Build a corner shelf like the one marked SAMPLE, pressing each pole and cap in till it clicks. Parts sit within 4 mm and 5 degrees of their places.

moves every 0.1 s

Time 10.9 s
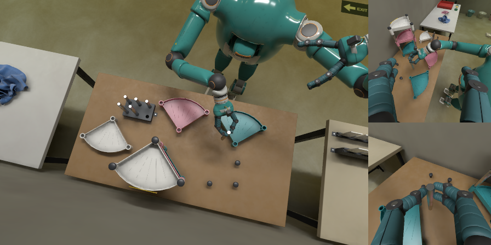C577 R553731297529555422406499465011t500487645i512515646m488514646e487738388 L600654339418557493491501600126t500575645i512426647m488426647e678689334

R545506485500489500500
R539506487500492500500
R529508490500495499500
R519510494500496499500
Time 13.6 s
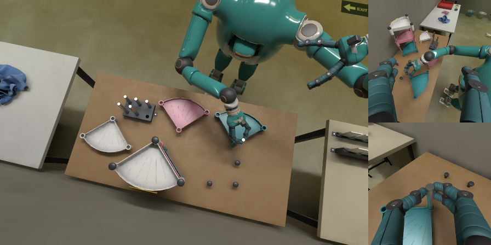C577 R570746291537557426412498453011t500486645i512515646m488514646e499742384 L600654339418557493491501600126t500575645i512426647m488426647e678689334

R500504500t500499500i500501500m500502500
Rt500498500i500503500m500503500
Rt500497500i500504500m500504500
R500497500t500492500i500507500m500508500
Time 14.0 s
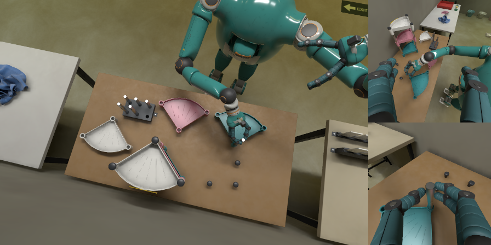C577 R570747291537557427411498454018t500483645i512518647m488517646e499743384 L600654339418557493491501600126t500575645i512426647m488426647e678689334

R500485500m500506500
R498473499
R492476496
R487487494m500501501
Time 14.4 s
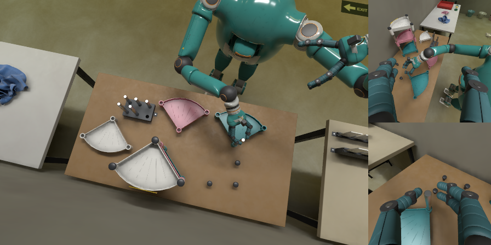C577 R568739290537557427411498454029t500476645i512523647m488522646e498738382 L600654339418557493491501600126t500575645i512426647m488426647e678689334

R487498494
R490505496
R494512498501501501500
R497516499502501501500
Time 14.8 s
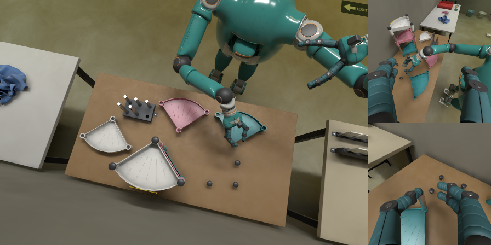C577 R564740289537557426411498454029t500477645i512523647m488523647e496737383 L600654339418557493491501600126t500575645i512426647m488426647e678689334

R498521500504501502500
R496526500505501502500t500498501 L500501498501499500500
R496527499505501503500t500497502
R495524499t500496502
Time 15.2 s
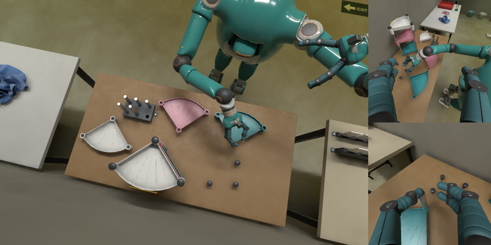C577 R564740289538557427411500454027t500479644i512523647m488523647e496738383 L600654339418557492491500600126t500575645i512426647m488426647e678689334

R497512499502500504500t500495503 L499500498
R499500499499499503500t500494503e501501499
R502495500
R505492502t500497501
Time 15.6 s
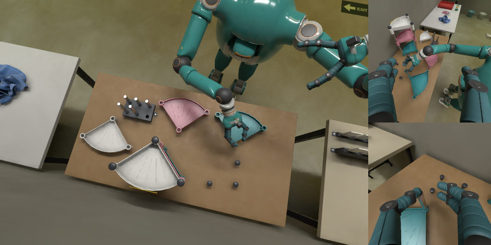C577 R564739289537557427411499454032t500474647i512523647m488523647e496738382 L600655338418557492491500600126t500575645i512426647m488426647e678689334

R513494505t500499500
R517504508t500502499
R512520507
R504531504
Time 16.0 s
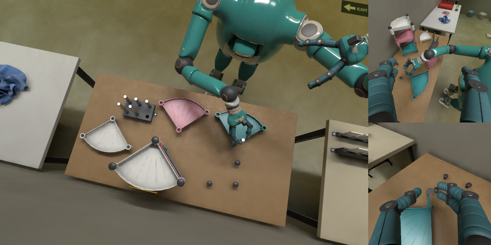C577 R570744292537558427411497454031t500475646i512523647m488523647e499739382 L600654339418557492491500600126t500575645i512426647m488426647e678689334

R500522502
R499508501
hold
hold
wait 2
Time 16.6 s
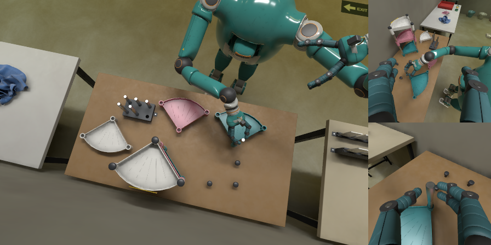C577 R569747292537557427412497453031t500475646i512523647m488523647e498742384 L600654339418557492491500600126t500575645i512426647m488426647e678689334

hold
R500501499t500506500i500495500m500494500
R500502499
Rt500506500i500495500m500494500
Rt500506500i500495500m500494500
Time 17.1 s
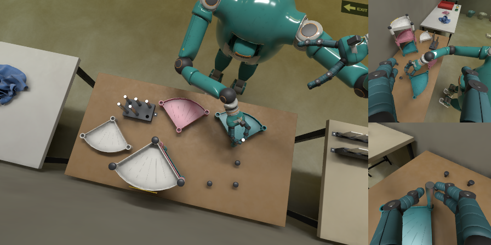C577 R569748292537557427412497454020t500481646i512518647m488517647e498743384 L600654339418557492491500600126t500575645i512426647m488426647e678689334

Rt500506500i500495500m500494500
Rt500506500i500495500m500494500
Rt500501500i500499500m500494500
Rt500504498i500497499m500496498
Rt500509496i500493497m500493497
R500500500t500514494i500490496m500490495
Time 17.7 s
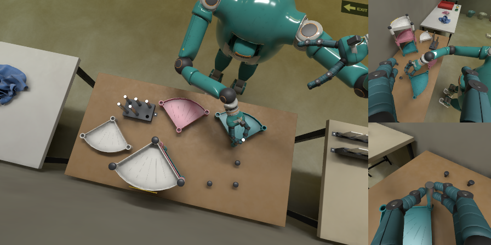C577 R569748292537557427412497453012t500485646i512515647m488513647e498743384 L600654339418557492491500600126t500575645i512426647m488426647e678689334

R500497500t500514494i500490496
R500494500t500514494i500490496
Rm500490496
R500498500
